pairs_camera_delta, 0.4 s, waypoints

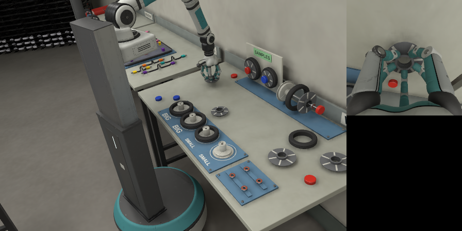R 245 -247 2020, 17 83 52, 21 -55 81, 40, tips 0 -29 145, 28 -9 146, 16 23 146, -16 22 145, -27 -9 146. Base. Camera 957, -17 -83 -53

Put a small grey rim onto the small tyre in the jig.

position x=-27 y=+32 z=-128 rotation rx=+1.1 ry=+4.4 rz=+3.0 grip=-14 thumb thumb_x=+0 thumb_y=+9 thumb_z=-4 index index_x=-14 index_y=+5 index_z=-6 middle middle_x=-7 middle_y=-11 middle_z=-6 ring ring_x=+7 ring_y=-10 ring_z=-6 little little_x=+14 little_y=+5 little_z=-7 | base forward=+0 left=+0 turn_left=+0.0
